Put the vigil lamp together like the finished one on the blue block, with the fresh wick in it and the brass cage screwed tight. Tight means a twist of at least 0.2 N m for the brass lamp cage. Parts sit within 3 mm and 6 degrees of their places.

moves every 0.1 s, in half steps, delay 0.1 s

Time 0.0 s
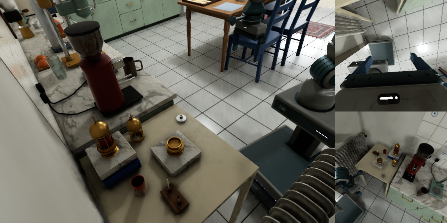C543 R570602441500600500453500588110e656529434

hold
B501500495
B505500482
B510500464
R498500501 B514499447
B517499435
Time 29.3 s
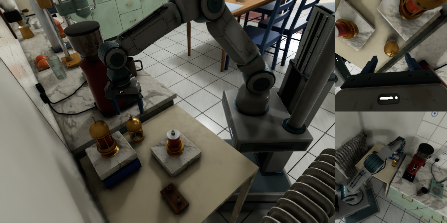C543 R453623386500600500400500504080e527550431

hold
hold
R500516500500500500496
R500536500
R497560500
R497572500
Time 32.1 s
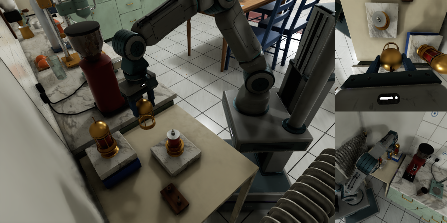C543 R472611375500600500434500425059e537543433

R585450453500422500500
R580468457500436500500
R560492466500458500500
R536510479500478500500
R517516490499490498500
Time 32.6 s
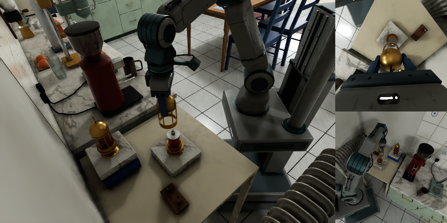C543 R491601364499600500489500401059e546538433

R508516497
R500512500
R500506500500500500500
hold
hold
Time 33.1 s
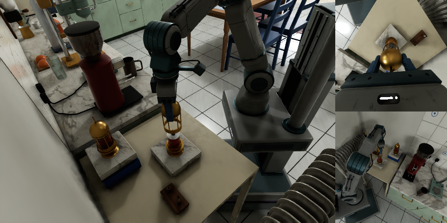C543 R493605363500600500494500400059e546538433

hold
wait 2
R499520498503500500500
R498540494
R498558494
R499564498
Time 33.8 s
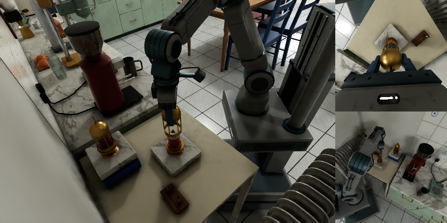C543 R493610362500600501494501400059e544539432

R500564500
R498558501
R500540500
R501522502
R500514500
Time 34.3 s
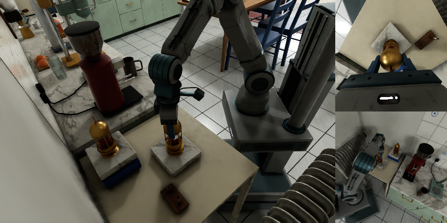C543 R493624362500600501494501400059e539541432

R500514500
hold
hold
R500502500500504500500
R500502500500526500500
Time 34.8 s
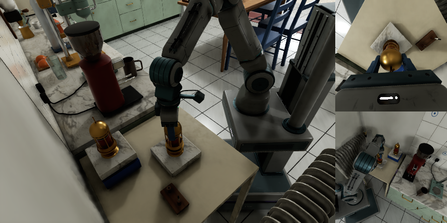C543 R493626362500600501494501400059e538541432

R499502498500552500500
R499504498500576500500
R499504498500590500500
R499504498500598500500
R499504498500600500500
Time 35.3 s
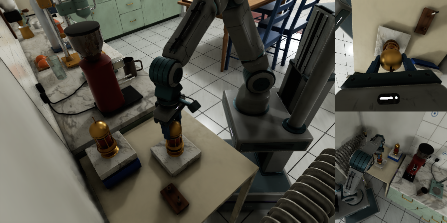C543 R493626362500600501440501420059e542540429

R499504498503602500500
R499504498503602500500
R499504498502600499500
R499504498500600500500
R498504497500600500500
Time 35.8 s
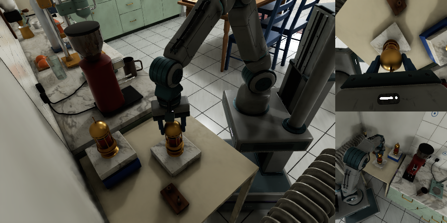C543 R493626362500600501400500497059e547538424

R499504498500600500500
R499504498500602500500
R499504498501602502500
R499504498501600502500
R499502498501600502500
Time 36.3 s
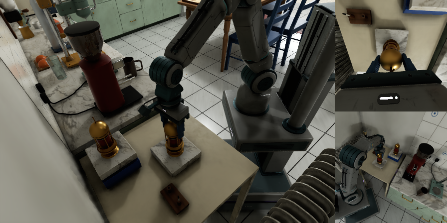C543 R493626362500600501435500576059e550537421

R499502498503600500500
R497502500502602499500
R497502500502602499500
R497502500500600500500
R497502500500600500500
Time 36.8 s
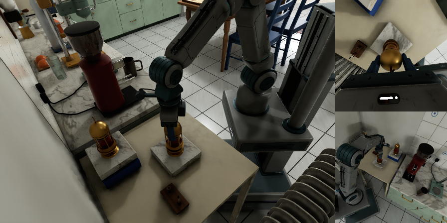C543 R494626362501600500519500598059e553536418

R497502500500600500500
R497502500500602500500
R497502500500602500500
R497502500500600500500
R498502501502600499500
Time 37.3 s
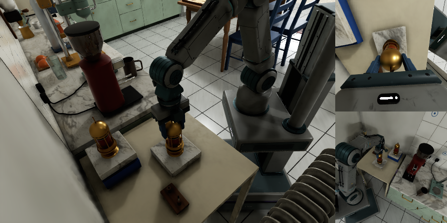C543 R493626362500600500589500547059e555536416

R498502501502602499500
R498502501502602499500
R498502501500600500500
R500502500500600500500
R500502500499600498500
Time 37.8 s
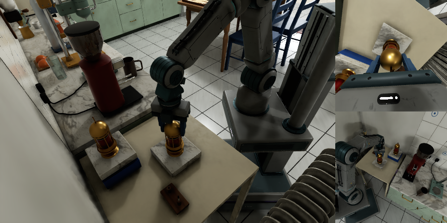C543 R493627362499600500591501459059e557536414

R517526480494590482500
R533558464493572470500
R538572457499554471500
R500502493500500500500 B500500500
R491480494496484508500
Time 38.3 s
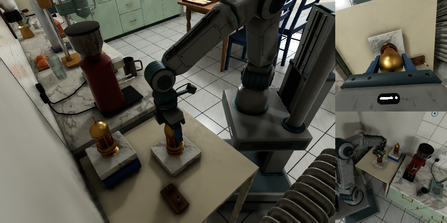C543 R495630362510600498547494412060e561538400

R491486501
R501490504
R500490503
R498490504
R498492504
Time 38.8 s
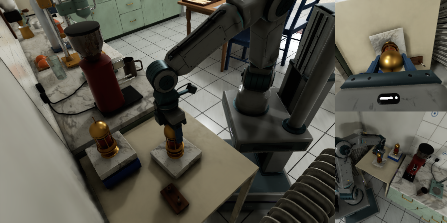C543 R494629360507600497555493417059e564539398

R500496503
R500498503
R501500502
R500498503500500500500 B500500500
hold
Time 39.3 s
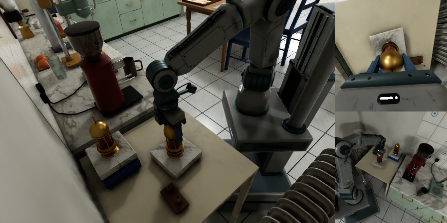C543 R494629360507600497555494417059e564538398

hold
hold
R498498504499500498518
hold
hold
hold
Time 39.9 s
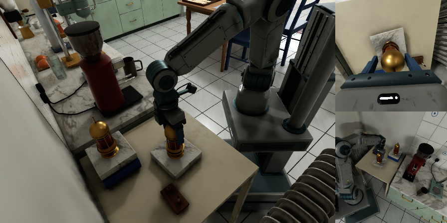C543 R493629361507600497555494417077e564539398

R502498499498494501500
R502496499498482504500
R500494497500464507500
R500492497503444510500
R500492497503426510500
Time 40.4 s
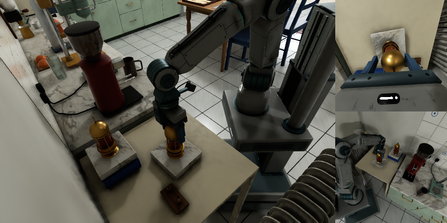C543 R494628360505600497566495425077e564538399

R500494500500408507500
R498498501498396504500
R498500501498390501500
R501500502498388501500
R500500500500388503500
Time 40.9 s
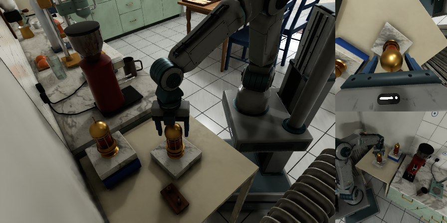C543 R494627360501600499600499508077e563536404

R500500500500388503500
R500500500501390502500
R498500501500390500500
R500498500498388501500
R501498502498388501500
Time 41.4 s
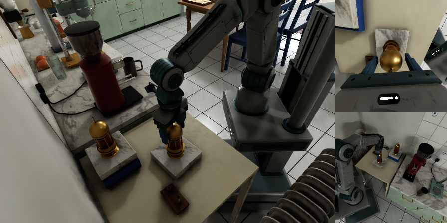C543 R494627360500600499555500583077e561536406

R501500502498388501500
R500500500500388503500
R500500500500388503500e497500502
R500500500500390503500
R500500500500390500500
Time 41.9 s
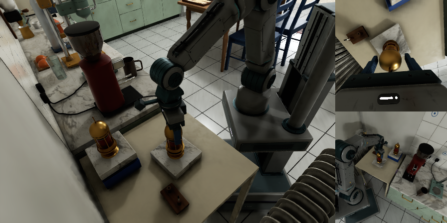C543 R494627360500600499449501586077e560536409

R500500500500388500500
R500500500500388503500
R500500500500394503500
R500498500498412501500
R500500500500436500500
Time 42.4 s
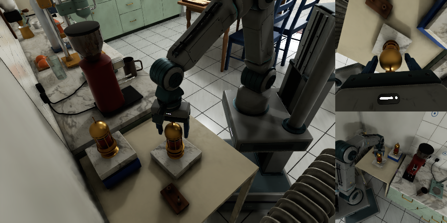C543 R494627360500600499401500515077e558536411

R500500500500466500500
hold
hold
R501500502500500500477
hold
